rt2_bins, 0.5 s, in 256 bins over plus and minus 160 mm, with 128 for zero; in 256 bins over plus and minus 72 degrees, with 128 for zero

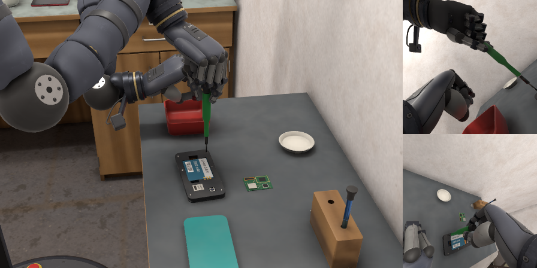R 458 -39 1019, 1 -13 -99, 92 -38 6, 2, tips 16 35 124, 16 60 125, 6 45 63, -10 43 56, -22 42 50. L 460 76 962, 84 25 -49, -51 3 -86, 0, tips 21 -44 80, 18 -48 125, 6 -43 74, -10 -40 67, -22 -39 60. Base. Camera 509 -868 1489, -6 83 -56, 100 7 -1

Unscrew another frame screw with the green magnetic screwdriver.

0 128 128 130 128 128 128 255 128 128 128 128 128 128 128 128 128 128 128 128 128 128 128 128 128 128 128 128 128 255 128 128 128 128 128 128 128 128 128 128 128 128 128 128 128 128 128 128
